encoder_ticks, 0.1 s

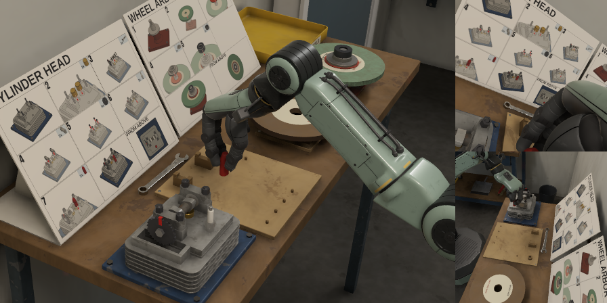R joints -11 13 108 -8 -85 11, 638 95 158, 1 0 -100, 100 -4 1, 6, tips 19 42 149, 31 66 150, 8 68 149, -14 52 67. Torso joints 774. Camera -163 904 918, 59 -60 -55, -69 -72 5
1928,2197,3281,1959,1082,2170,6,19,42,149,31,66,150,8,68,149,-14,52,67,774

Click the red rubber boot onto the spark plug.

1864,2190,3327,1926,1030,2217,0,21,55,144,29,58,147,7,62,147,-14,52,67,774
